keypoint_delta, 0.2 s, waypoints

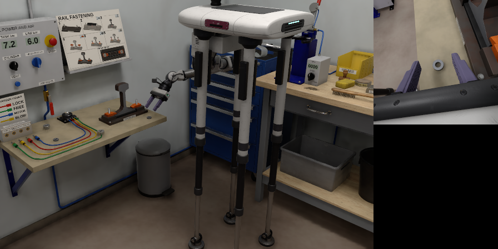R -208 817 2083, -53 64 -55, -72 0 69, 60. Base. Camera 880, 0 41 91, 100 0 0

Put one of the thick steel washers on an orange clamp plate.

R498517496487499510509498490 B500500500
